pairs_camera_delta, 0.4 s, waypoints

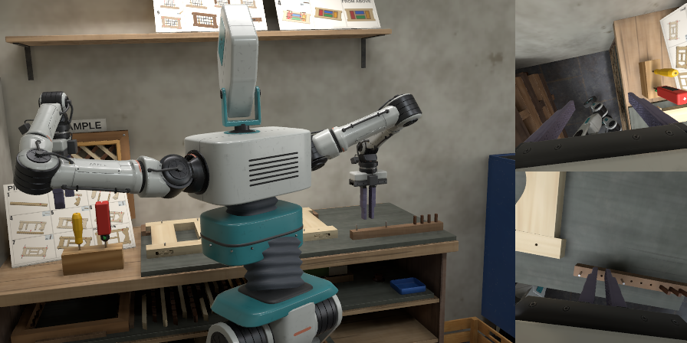R 405 162 1880, 3 98 19, 96 -8 25, 18. L -528 73 1398, 4 98 19, -17 -18 97, 128. Base. Camera 620, -4 -98 -19

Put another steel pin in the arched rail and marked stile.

R: position x=+66 y=+2 z=-6 rotation rx=+0.0 ry=+2.2 rz=-0.1 | L: position x=+0 y=+0 z=+0 rotation rx=-0.1 ry=+0.0 rz=+0.0 | base forward=+0 left=+0 turn_left=+0.0
